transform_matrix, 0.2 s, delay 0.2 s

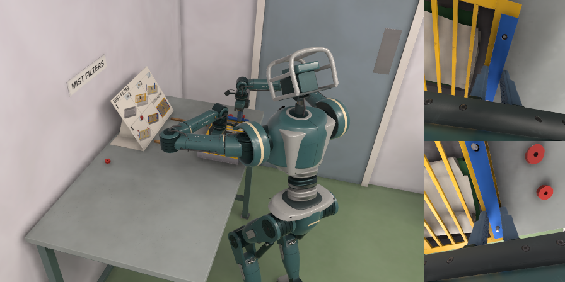R 539 -64 57, 1 -1 -100, 71 -71 1, 21. L 332 189 67, -1 1 -100, -71 71 1, 21. Base. Camera -978 972 1171, 71 -41 -57, -48 -88 2
right matrix: 0.706 0.708 0.007 0.539 0.708 -0.706 -0.009 -0.064 -0.001 0.011 -1.000 0.057; gripper: 0.021
left matrix: -0.707 -0.707 -0.007 0.332 -0.707 0.707 0.006 0.189 0.001 0.009 -1.000 0.067; gripper: 0.021
base: 0.000 0.000 0.000

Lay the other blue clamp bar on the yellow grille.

right matrix: 0.706 0.708 0.008 0.539 0.708 -0.706 -0.008 -0.064 0.000 0.011 -1.000 0.051; gripper: 0.012
left gripper: 0.012
